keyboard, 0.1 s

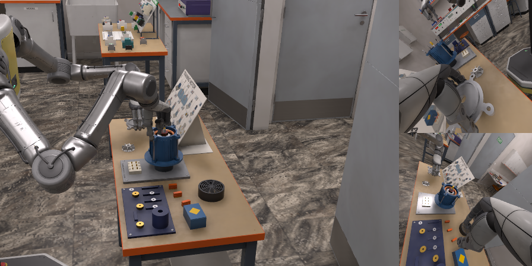R -123 654 1364, 0 100 0, 44 0 90, 21, tips 14 25 134, 16 77 135, 7 47 80, -11 44 71. L -271 895 1971, 3 100 -8, -28 9 96, 104, tips 8 13 132, 25 -105 136, 7 -109 135, -12 -105 131. Base. Camera 963, 2 43 90, 100 -4 0

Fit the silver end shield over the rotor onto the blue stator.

L> d8 r14 s16 x15
